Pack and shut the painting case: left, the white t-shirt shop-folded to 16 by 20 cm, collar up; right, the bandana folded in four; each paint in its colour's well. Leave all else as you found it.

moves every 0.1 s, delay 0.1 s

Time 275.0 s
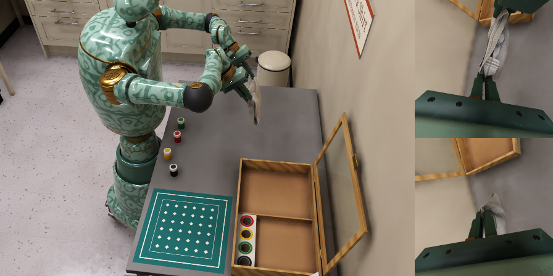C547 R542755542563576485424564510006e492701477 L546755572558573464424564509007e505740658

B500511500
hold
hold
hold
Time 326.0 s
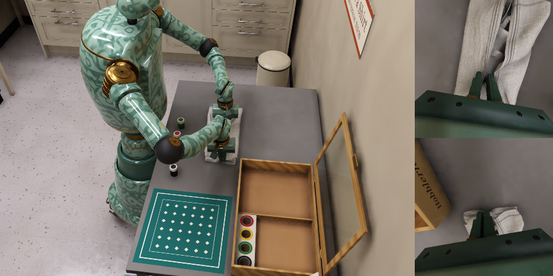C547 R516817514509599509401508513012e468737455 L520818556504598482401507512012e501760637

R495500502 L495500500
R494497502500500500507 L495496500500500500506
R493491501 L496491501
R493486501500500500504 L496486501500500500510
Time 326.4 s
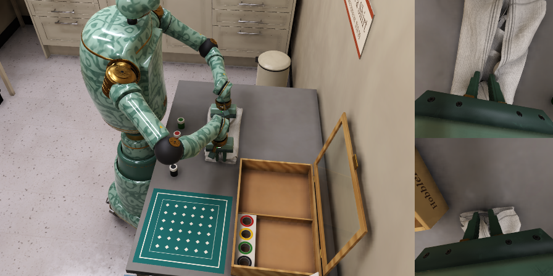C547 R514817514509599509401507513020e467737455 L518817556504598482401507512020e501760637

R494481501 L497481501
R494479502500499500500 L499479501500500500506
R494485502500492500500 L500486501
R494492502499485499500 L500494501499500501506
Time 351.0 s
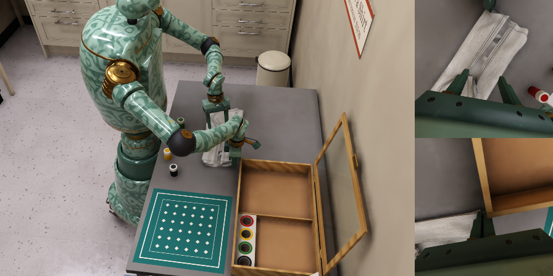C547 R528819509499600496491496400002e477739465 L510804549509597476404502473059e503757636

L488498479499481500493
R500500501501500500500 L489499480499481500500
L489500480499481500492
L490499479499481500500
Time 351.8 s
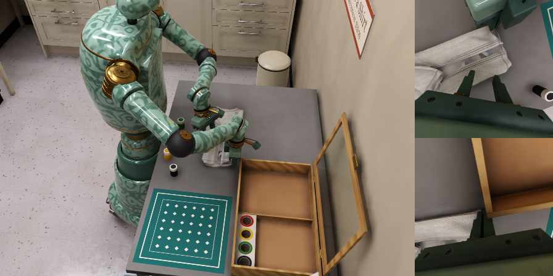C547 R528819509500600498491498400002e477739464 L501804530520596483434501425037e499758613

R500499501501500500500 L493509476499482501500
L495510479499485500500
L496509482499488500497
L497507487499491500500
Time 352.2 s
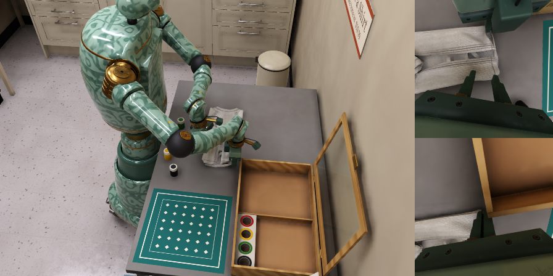C547 R528819510500600500491500400002e476739464 L499808520523596487454500411034e493758600

L497504492499494500500
L499501496
L500500499
hold
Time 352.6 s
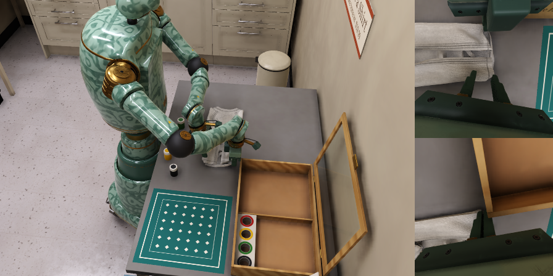C547 R528819510500600500491500400002e476739464 L498810517524596488461499408034e489758595

hold
L498500499500502500500
L497500497500504499503
L496502495501506498500
L496503495501508498500
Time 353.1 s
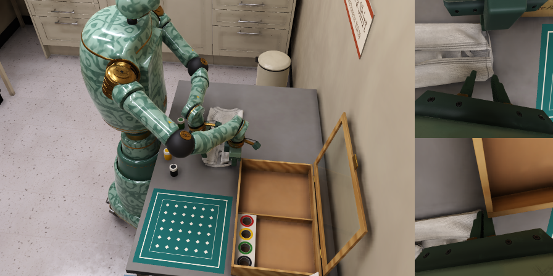C547 R528819510500600500491500400002e476739464 L498810516524596488458499409034e489758595

L496505495501509498500
L497507496501509498500
L498511497501507498500
L499514498501505499500
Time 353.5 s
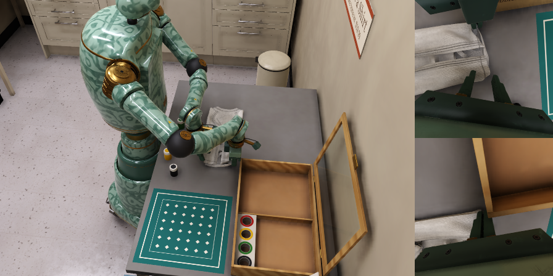C547 R528819510500600500491500400002e476739464 L496812514526596486447502415037e488758594

L499515499
L499514500
L499509500
hold
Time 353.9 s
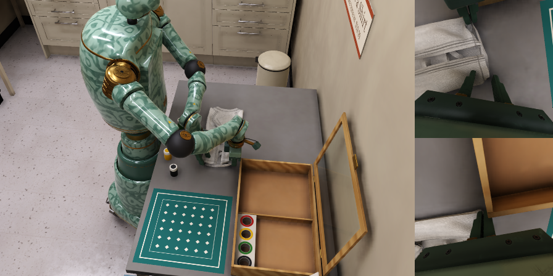C547 R528819510500600500491500400002e476739464 L496819513526596486443503418037e486759593

hold
L500499501
hold
L500500500
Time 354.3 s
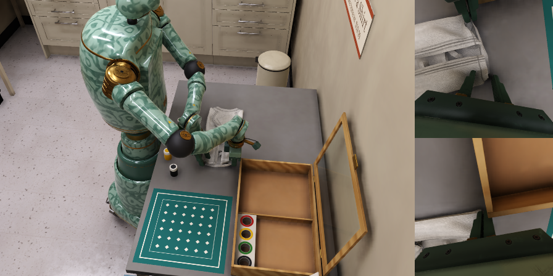C547 R528819510500600500491500400002e476739464 L496820513526596486443503418037e485760593

L500501500
L500501500
L500501500
hold
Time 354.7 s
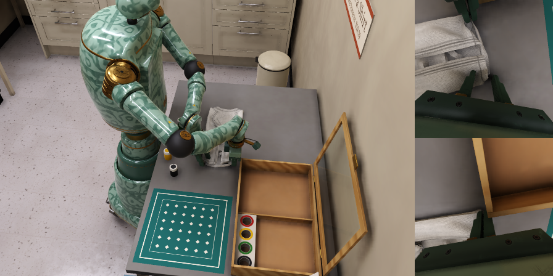C547 R528819510500600500491500400002e476739464 L496820513526596486443503418037e485760593

L500501500
hold
hold
hold
L500500501500500500494
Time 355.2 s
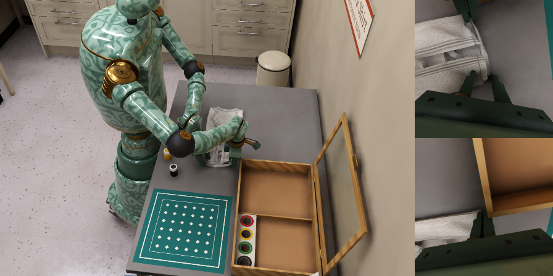C547 R528819510500600500491500400002e476739464 L496820513526596486443503418037e485760593

L501500502
L502500503500500500494
L502500503
L502501503500500500493
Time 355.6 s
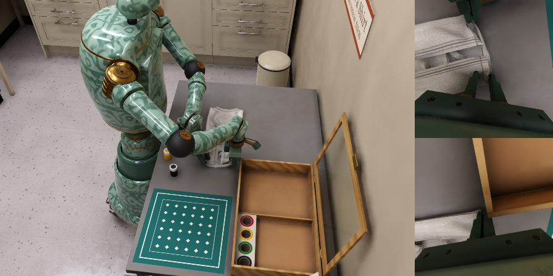C547 R528819510500600500491500400002e476739464 L497820514526596486443503418025e486760593

L502501503
L502501503500500500494
L502501503
L502501504500500500496
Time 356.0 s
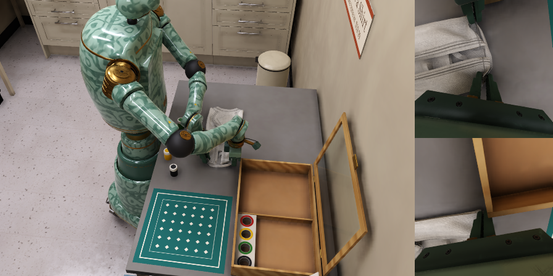C547 R528819510500600500491500400002e476739464 L498821515526596486443503418012e486760594

L502501504
L502502503500500500495
hold
hold
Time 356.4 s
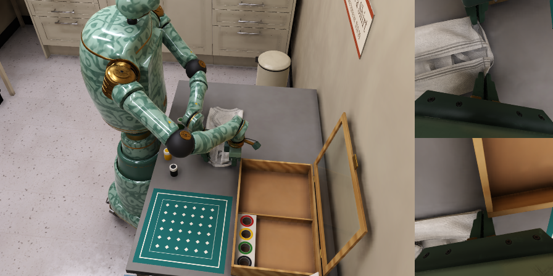C547 R528819510500600500491500400002e476739464 L498821516526596486443503418004e487760596

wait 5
R500495501 L501497502499499500500
R500491503500500499500 L501493504
R501485506499501498500 L501487506499498500500
R501481508498501498500 L500481508498496500500
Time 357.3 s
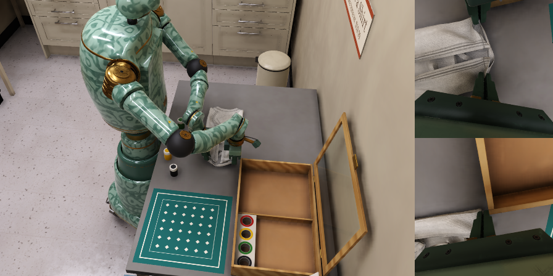C547 R528816511501600499491500400002e476738464 L499819517526595485444502417004e488761597

R501476512498501498500 L501476511497496500500
R502474516498501498500 L502474515497495500500
R503474520497500498500 L502474518497495500500
R503475522497500498500 L502476520497495500500
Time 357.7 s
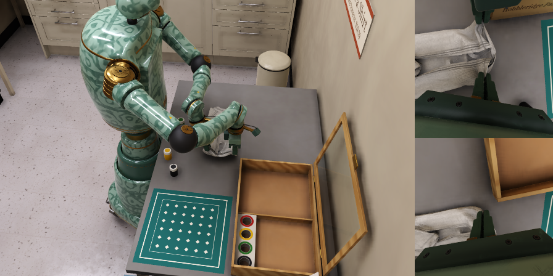C547 R529806516504600496489497401002e479733464 L499808522527595483450498413004e492760603

R503476525498501498500 L503477522497495500500
R503478526498501497500 L503478525497494500500
R504480529497501497500 L503480527497494500500
R505482531497501497500 L504482529498495501500
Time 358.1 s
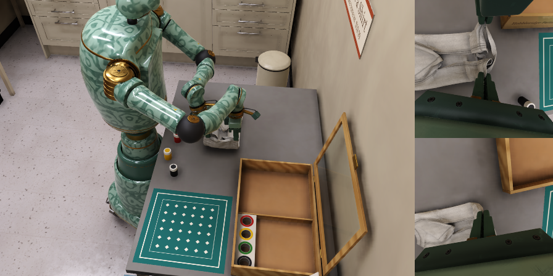C547 R530796527509599493488494401002e485728470 L501798533529594480457494410004e497759613

R504485532498501498500 L504485530498495501500
R504487532498501498500 L504488530497495500500
R505489534497500497500 L503490531497495500500
R505492535497500497500 L504492533497494500500
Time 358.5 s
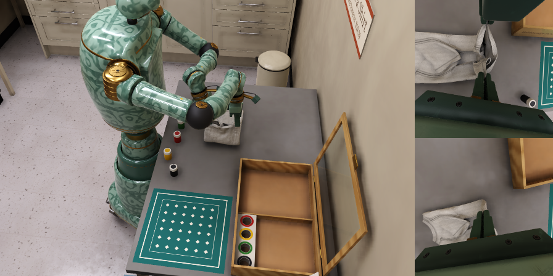C547 R532789541512599489486491401002e492723481 L502792546530593478464489407004e502758625

R505496535498501497500 L504496533497494500500
R505499535498501497500 L503499532498495500500
R505502535498501497500 L503502532497495501500
R505504534498501497500 L504504531497495501500
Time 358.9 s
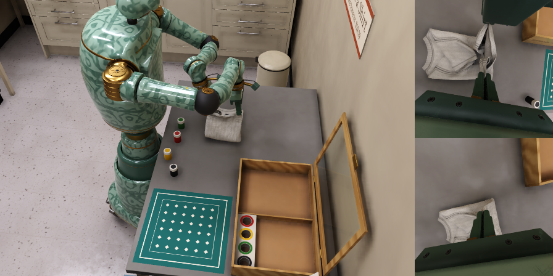C547 R535788557516598485485487402002e498721496 L504791560532592476471485405004e502758640

R504508532498500497500 L504507530497495500500
R504510531498500496500 L503510529497495500500
R504513529498501496500 L503512527497495500500
R504515527497501497500 L503514525497495499500
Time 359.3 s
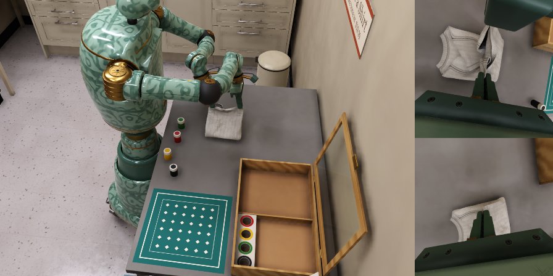C547 R536792571520596482483485403002e500724512 L506794573533591474478480404004e498760656

R504518525497501497500 L503517523497494499500
R503519523498500496500 L502519521497494500500
R503521520498500496500 L501521519497495500500
R502523518498501497500 L501522516497495500500
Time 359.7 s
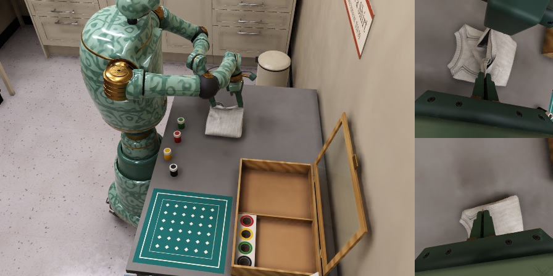C547 R538800582524595478481482403002e498729527 L507802583535589472486476404004e490762668

R502522514498501497500 L501521513497496500500
R501519510499500497500 L501518510498496500500
R501514506499500498500 L500513506498497500500
R500510503 L500509503499498500500
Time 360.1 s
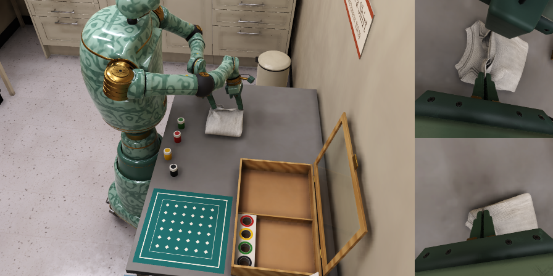C547 R539809588526593475479480404002e494736538 L508811588537588471492472404004e483764676

hold
L500501500
hold
hold
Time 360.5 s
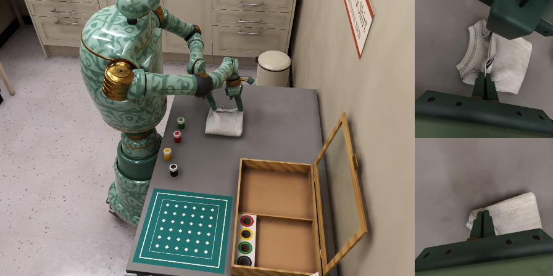C547 R539811588527593474479480404002e493738540 L508812588537588471493471404004e481764677

R500503503500499498500 L498501502501501498500
R500507505500498496500 L497502504502502497500
R500508505501498497500 L498504506503502497500
R501507504502498499500 L499507506503502498500
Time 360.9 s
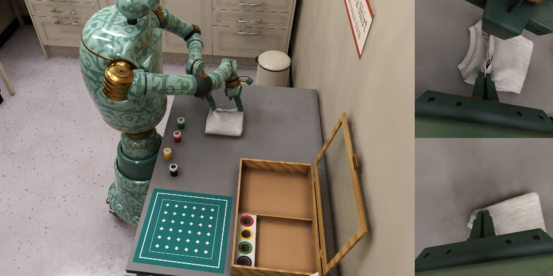C547 R539813589530592475480480404002e492739541 L507813589539588472490474404004e480765677

R500507503502499500500 L500507504503501499500
R500505502502499499511 L500505502503500500510
R500502503502499499500 L500502504502499500500
R501500505502499500521e500497502 L501500506502499500514
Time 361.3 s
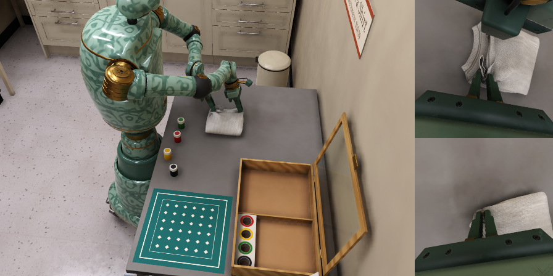C547 R539816591532592479482484403014e492740541 L507816591540588475489478403014e480765677

R501499509503499500500 L501499509503498500500
R501498511504499499503 L501498511504498499504
R500498513506498499500 L501497512504498499500e502495503
R501496513506498499500 L501496512504498499500
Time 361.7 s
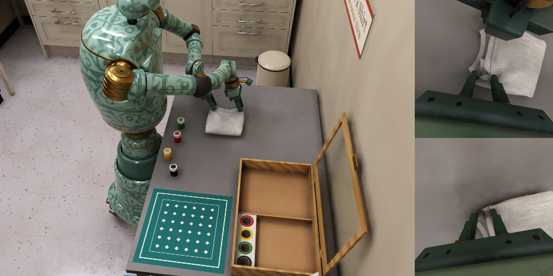C547 R540815595533593484483489402031e492740542 L508815595541589480491482402032e479765678

R502494511506498499500 L501495512504498500500
R501492508505498500509 L501492510504498500508
R500488503502499501500 L501488506503499501500
R499485499499501502503 L500485501501500501504
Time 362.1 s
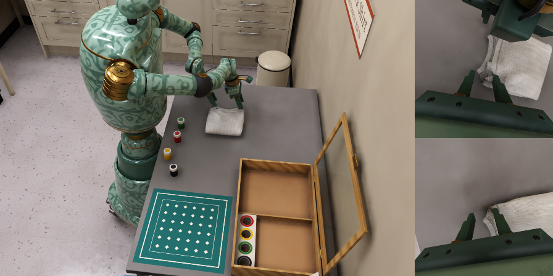C547 R540813599533594492486496401040e492739541 L509813600542590487494488401040e480763680

R499486495497502502500 L499487497500500501500
R499489493496501501500 L499490495499500501500
R499494494 L500494496
hold
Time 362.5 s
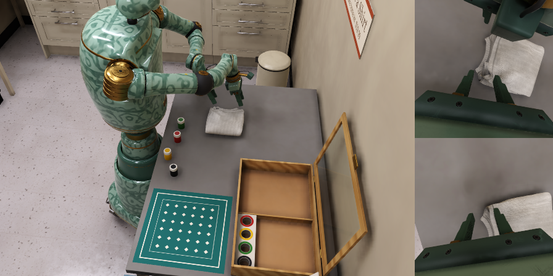C547 R540807597531594488485492401043e494736540 L508808599541590486494487401044e482761679

hold
L499500500
hold
R500501498499500499500 L498502498499501499500
R500502495498500498497 L498505496498501499503
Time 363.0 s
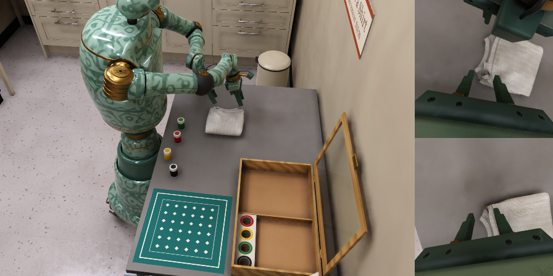C547 R540807597531594487485492402043e494735539 L508808599541590486494487401044e482761679

R499504493496500498500 L497508496497501498500
R500507492495500498500 L497510495497501498500
R500509493496500497500 L498512497498500499500
R499510495497500497500 L499512498499500499500
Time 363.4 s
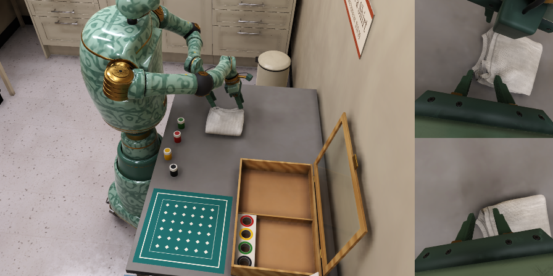C547 R540810594534592482485486402040e493736540 L507812597542589482492484402047e480763679

R499514496498500499500 L499513499
R499515498 L499512500
R499514499 L499510500
R500511499 L500508500
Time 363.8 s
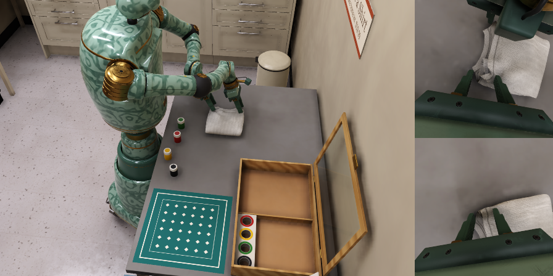C547 R540816592536591480484484403040e492740541 L507817597543588481492483402047e478765679

R500505499
hold
R499500500
hold
hold
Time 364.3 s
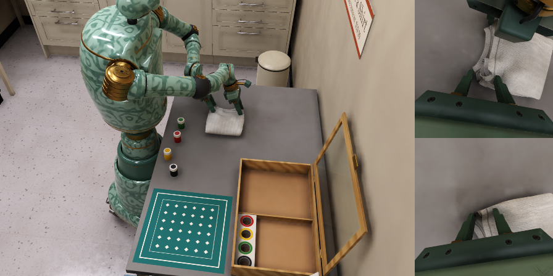C547 R540818592536591480484484402040e491742542 L507819596543588481492483402047e478765679

hold
R500500500 L500500499
R501501500 L500501499
R501502499
R501502499 L500501500
R501502499
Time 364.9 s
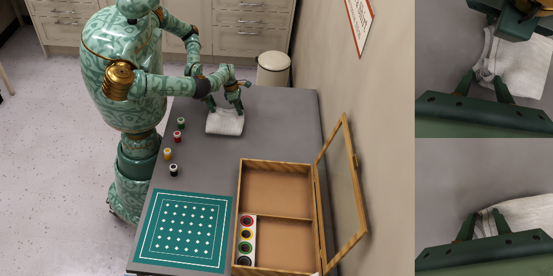C547 R540819592536591480484484402040e491742542 L507819596543588481492483402047e478766679

R501503500 L500501500
R501503499
L501501500
hold
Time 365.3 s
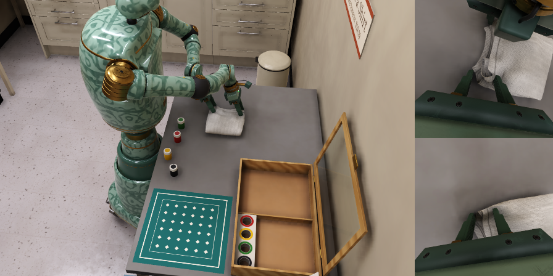C547 R540819592536591480484485402040e490742542 L507819596543588481492483402047e477766679

L501501499
R500502499
hold
L500501500
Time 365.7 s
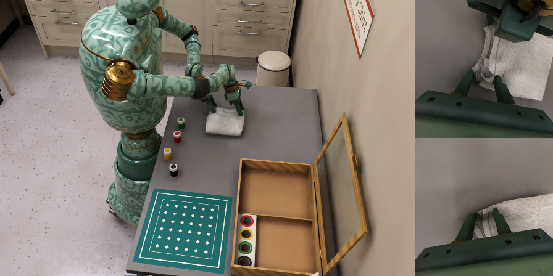C547 R540819592536591480484485402040e490742542 L508820596543588481492483402047e478766678

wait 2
R500503499499500500494 L500501500499500500494
L501501499
R500502497500500500493 L501501497500500501492
R500502496 L501501496
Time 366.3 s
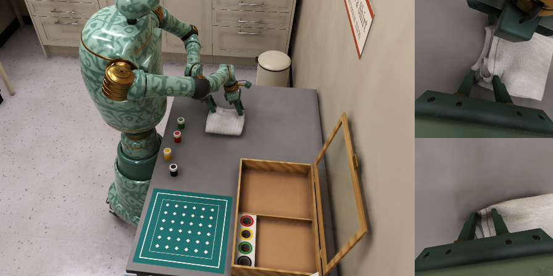C547 R540819592536591479484484403034e490742542 L508820596543588481492483402041e477766679

R500502495500500500495 L501501496500500500493
R500502495 L501501496
R500502496499500500494 L500500497500500500494
R500502496 L500501496
